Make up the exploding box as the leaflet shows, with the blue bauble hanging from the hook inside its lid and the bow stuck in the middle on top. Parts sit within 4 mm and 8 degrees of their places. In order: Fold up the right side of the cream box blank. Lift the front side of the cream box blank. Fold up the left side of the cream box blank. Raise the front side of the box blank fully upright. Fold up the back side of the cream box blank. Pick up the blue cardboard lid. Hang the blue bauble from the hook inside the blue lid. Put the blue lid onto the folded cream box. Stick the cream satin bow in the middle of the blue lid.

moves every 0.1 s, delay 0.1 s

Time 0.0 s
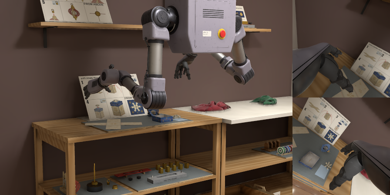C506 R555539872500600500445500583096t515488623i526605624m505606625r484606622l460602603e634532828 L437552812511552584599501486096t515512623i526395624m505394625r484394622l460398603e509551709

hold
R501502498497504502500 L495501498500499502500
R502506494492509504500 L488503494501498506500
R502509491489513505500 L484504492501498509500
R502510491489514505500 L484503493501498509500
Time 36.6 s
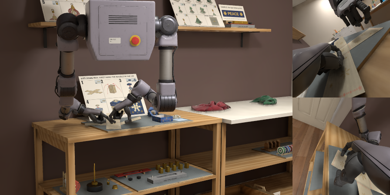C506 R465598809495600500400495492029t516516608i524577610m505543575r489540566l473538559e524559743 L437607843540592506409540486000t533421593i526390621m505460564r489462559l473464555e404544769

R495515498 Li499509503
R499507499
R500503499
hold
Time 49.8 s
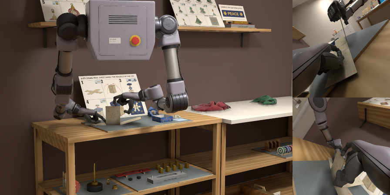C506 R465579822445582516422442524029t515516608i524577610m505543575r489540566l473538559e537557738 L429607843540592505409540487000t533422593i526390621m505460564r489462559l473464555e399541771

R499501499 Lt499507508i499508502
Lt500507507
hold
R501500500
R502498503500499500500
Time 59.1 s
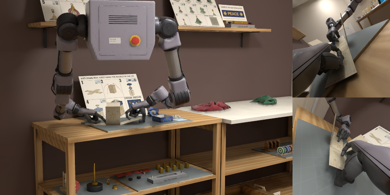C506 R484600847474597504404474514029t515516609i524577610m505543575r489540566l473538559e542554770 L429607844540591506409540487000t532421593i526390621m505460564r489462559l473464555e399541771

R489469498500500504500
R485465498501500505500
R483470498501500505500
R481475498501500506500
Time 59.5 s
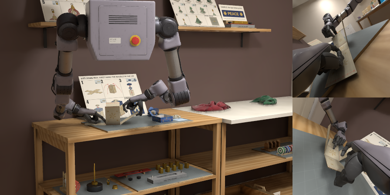C506 R479588846469595505406469514029t515516609i524577610m505543575r489540566l473538559e542554770 L429607844540591506410541487000t532421593i526390621m505460564r489462559l473464555e399541771

R478476498501500506500
R474479497500500506500t500500499
R473484498500500506500
R471488497501499506500
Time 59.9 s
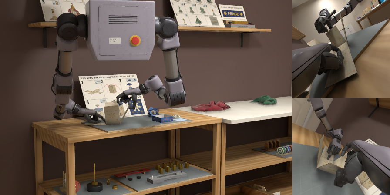C506 R468578846461592506409461514029t515516608i524577610m505543575r489540566l473538559e537555770 L429607844540591506410541487000t532421593i526390621m505460564r489462559l473464555e399541771

R471492497501500506500t501500500
R471495497501500505500
R473499498501500505500
R476502498500500504500
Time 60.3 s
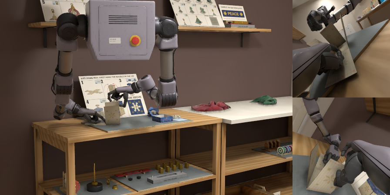C506 R455575845454588507413453513029t516516608i524577610m505543575r489540566l473538559e527556769 L429607844540591506410541487000t532421593i526390621m505460564r489462559l473464555e399541771

R479504498500500503500
R483505498 Lt501506506i499511503
R486505498
R492503499
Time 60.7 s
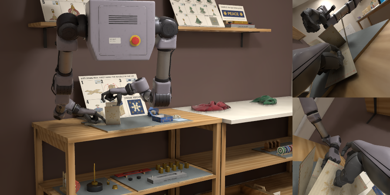C506 R446577844451587507414450513029t516516608i524577610m505543575r489540566l473538559e519556768 L429607844540591506410541487000t533421593i526390621m505460564r489462559l473464555e399541771

R500501499t499500500 Lt500506506
R513497500
R524494500500500499500
R531495501500500496500
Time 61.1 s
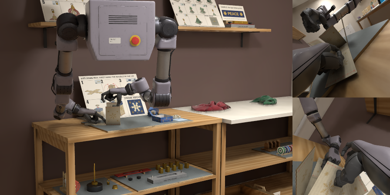C506 R448576845451587508414450513029t515516608i524577610m505543575r489540566l473538559e519556768 L429607844540591505409540487000t533421593i526390621m505460564r489462559l473464555e399541772

R533499501499500495500
R533504501498500494500
R532508501499500494500
R528511501499500495500
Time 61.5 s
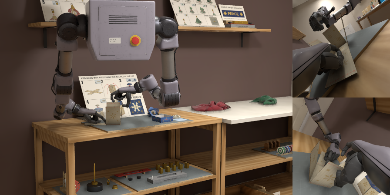C506 R463576845458590507411457513029t515516608i524577610m505543575r489540566l473538559e530556769 L429607844540591506409540487000t533421593i526390621m505460564r489462559l473464555e399541771

R525513501499500495500
R522515501499500495500
R521514500499500495500
R523504500
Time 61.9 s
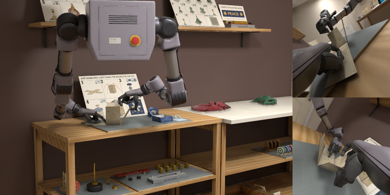C506 R473582846464593505408464514029t515516608i524577610m505543575r489540566l473538559e538555770 L429607844540591505409540487000t533421593i526390621m505460564r489462559l473464555e399541771

R525493501500500498500
R518493501
hold
R500500498
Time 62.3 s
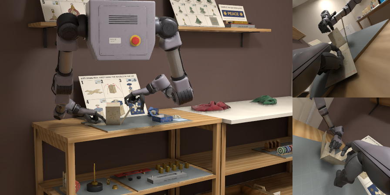C506 R482581847467594505407466514029t515516608i524577610m505543575r489540566l473538559e546553770 L429607844540591505409540487000t533421593i526390621m505460564r489462559l473464555e399541771

Lt500505506
hold
Li499510504
R500497499500499499500 L501508497
R500481496499496495500 L501501497
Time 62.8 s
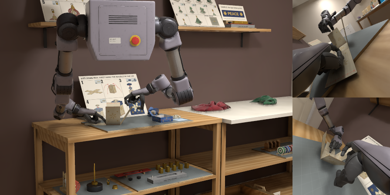C506 R482581847467594505407466514029t515516608i524577610m505543575r489540566l473538559e546553770 L429607844540592505409540487000t533421593i526390621m505460564r489462559l473464555e399541771

R500463492499494491500 L500491497i499510503
R501454491499493489500 L494476497500500504500i499510503
R500456491499492490500 L486461497500501506500t500498498i500503500
R500472495499495494500 L480455498499501508500t500497497i501494498
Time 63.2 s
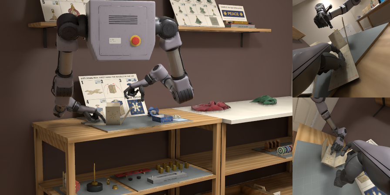C506 R482568844477597502403477507029t515516608i524577610m505543575r489540566l473538559e546551776 L428602843537593505408538487000t533426598i525399625m505460564r489462559l473464555e399544767

R500490498 L477456497499502509500t500496496i501492497
L476460496498502509500i501492497
L476461496498502508500
L484476498499501505500i500497499
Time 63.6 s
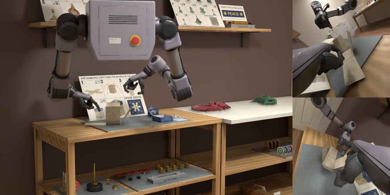C506 R482560842482598501402482503029t515516608i524577610m505543575r489540566l473538559e546550780 L418584841525597504404525488000t533422595i526393622m505460564r489462559l473464555e395545763

L494492499
hold
hold
hold
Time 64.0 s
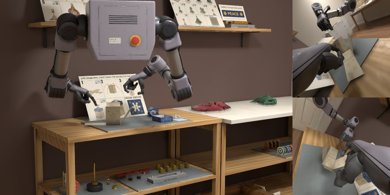C506 R482560842482598501402482503029t515516608i524577610m505543575r489540566l473538559e546550780 L414578840521598503403521489000t533422594i526390621m505460564r489462559l473464555e392544764

hold
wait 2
Lt500502502
Lt499515515i500502501m500499502r500500501
Lt493547531i499504503m500499505r500499503
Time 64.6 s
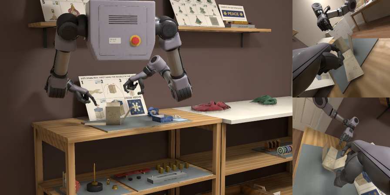C506 R482560842482598501402482503029t515516608i524577610m505543575r489540566l473538559e545550780 L414578840521598503403521489000t533423595i526390621m505460564r489462559l473464555e392544764

Lt488574528i499505503m500497509r500499504l500499502
Lt486568515m500498507r500499505l500499504
Lt488549500m500498505r500499504
Lt493525496m500499503r500499504l500499503
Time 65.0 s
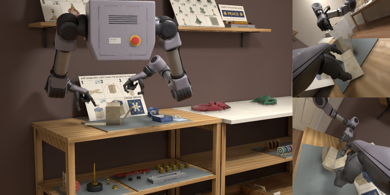C506 R482560842482598501402482503029t515516608i524577610m505543575r489540566l473538559e545550780 L414578840521598503403521489054t520495627i526395624m505458572r489461563l473463558e392544764

Lm500499502r500499502
hold
hold
hold
Rt504502501i500503501
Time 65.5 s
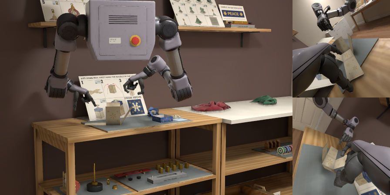C506 R482560842482598501402482503029t515516608i524577610m505543575r489540566l473538559e546550780 L414578840521598503403521489071t516512623i526395624m505457574r489460566l473462560e392544764

Rt527517504i502518506m500500515r500499507l500500501
Rt546539497i504543503m500529545r500508534l501499513
Rt547559481i505554492m500582544r497550553l496522540
Rt522567466i505546482m500602515r492594532l487565538
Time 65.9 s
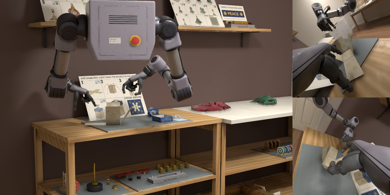C506 R482560842482598501402482503027t552539611i526607616m505553608r489541588l473536567e545550780 L414578840521598503403521489071t516512623i526395624m505457574r489460566l473462560e392544764

Rt495554467m500578487r491595498l483582513
Ri501509491l487561490
Rt490510495i500499501m500507494r498520484
Rt496494506i497477519m500480511r500496503l499504496
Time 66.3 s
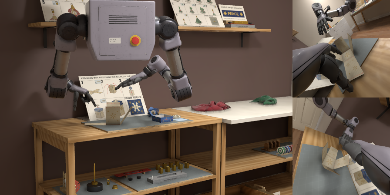C506 R482560842482598501402482503028t559601575i530642599m505647608r480641601l457617592e545550780 L414578840521598503403521489071t516512623i526395624m505457574r489460566l473462560e392544764

Rt495479512i494445530m500433515r504456520l505479511
Rt484466512i492422524m500404483r508412504l513439508
Rt472456503i493428508m500421458r507410466l515425482
Rt469461495i496455497m500462456r504443450l511444460
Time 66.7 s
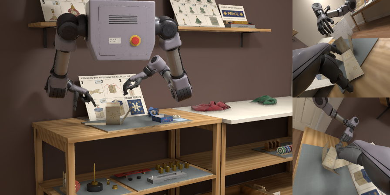C506 R482560842482598501402482503000t548577587i523579629m505563612r487575616l466576604e546550780 L414578840521598503403521489071t516512623i526395624m505457574r489460566l473462560e392544764

Rt480477494r501482464l504477465
Rt489489495i500496499m500498493
Rt492496496i500503501m500500495r500500494l500499494
R488501500500499498500i500504501l500500495 L501504500500501501500t499497501i499508501
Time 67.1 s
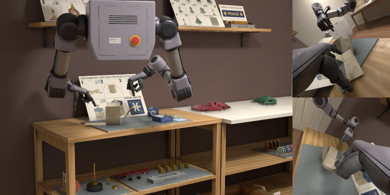C506 R482560842482598501402482503000t530547586i520540622m505543578r489540570l473537564e546550780 L414578840521598503403521489071t516512623i526395624m505457574r489460566l473462560e392544764

R468504499500497495500t492497495 L502510501500501503500t500494501i499512501
R454508498500496493500t497499498i500501500 L502514501500501504500t500490501i499513501
R450513498500497492500t499499498 L502516500499501504500t500489501i499511497
R463523499500498493500 L503517500499501504500t499489499i499511492
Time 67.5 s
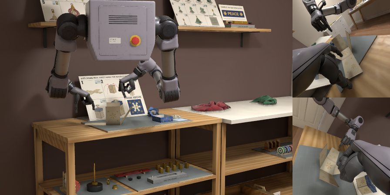C506 R468563841490599500401490499000t522544582i520545623m505544574r489540567l473537559e530552781 L415582841517599502402517490057t515504624i525408625m505457574r489460566l473462560e394545764

R479536499500498496500i500499500 L504517500500502504500t500489493i500510487
R492545499t499500499 L505517500500501503500t500489489i499507489
R499549499 L504517500500501503500t501490485
R500547500i500501501 L503516500500501503500t500493494i500502499
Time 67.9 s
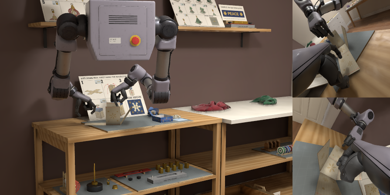C506 R460579841495600499400495497000t521544580i520545623m505544574r489540567l473537559e517553777 L416590841512599501401512492035t515489617i524421612m505457574r489460566l473462560e396545765

R501545500 L503516501500501503500t500490500i499511495m500500498r500499498l500500498
R501536500i500502501 L504516500500501503500t500500498i500502498m500500499r500499500l500500499
R501524500 L503516500500501503500t500498498i500502500
R500515500 L503515500t500503496i501495501m500500501r500500501l500500501
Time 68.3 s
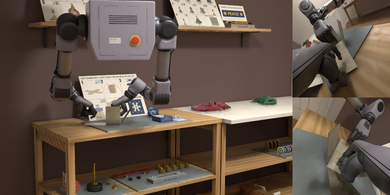C506 R460597841495600499400495497000t521544580i520546624m505544574r489540567l473537559e518555774 L417597841507600501400507494025t516482611i523427609m505457573r489459565l473462558e398545765

R500511500 L502512501500500501500
R500509500 L502509500500500501500
R501510500 L502507500
R502512500 L502507500
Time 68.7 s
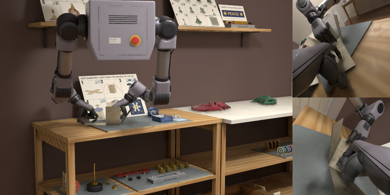C506 R460600841494600500400494497000t521544580i520545624m505544574r489540567l473537559e518555774 L418602841505600500400505494029t516484609i524423610m505457574r489459566l473462559e399545766

Ri500504501 L501505500
L501504500
Ri500504502 L501503500
hold
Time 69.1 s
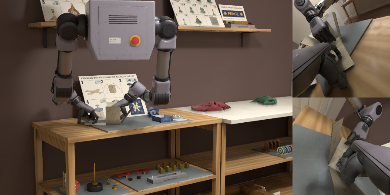C506 R459600841494600499400494497000t521543581i520543623m505544574r489540567l473537559e518555774 L419604841506600500400506494029t516484609i524424609m505457574r489459566l473462559e399545766

Ri500505502 L500502499i500499501
Ri501508503
Ri501508503 Li500499502
Ri501509503
Ri501510503 L502502500
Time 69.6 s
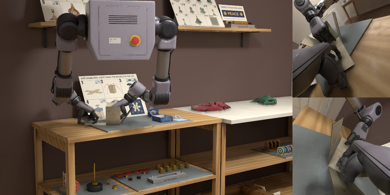C506 R459600841494600499400494497000t521544580i520543623m505544574r489540567l473537559e518555774 L419604841506600500400506494029t516484609i524424609m505457574r489459566l473462559e399545766

L506502500500500501500i500498502
Ri501511504 L508502500
Ri501514505 L508502499i500496502
L505500499
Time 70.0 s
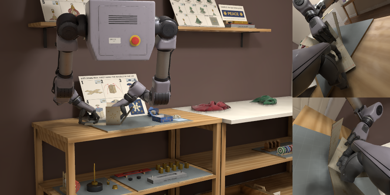C506 R459600841494600499400494497000t521544580i520544623m505544574r489540567l473537559e518555774 L420604841505600500400505494028t516485609i523425609m505457574r489459566l473462559e400545767

Ri501512504 L504495499i501495502
L504491499t500499499
Ri501512504 L504487499500500499500t500499500i500499501
Ri501514504 L505484499t500496499i499504499m500500499r500500499l500500499
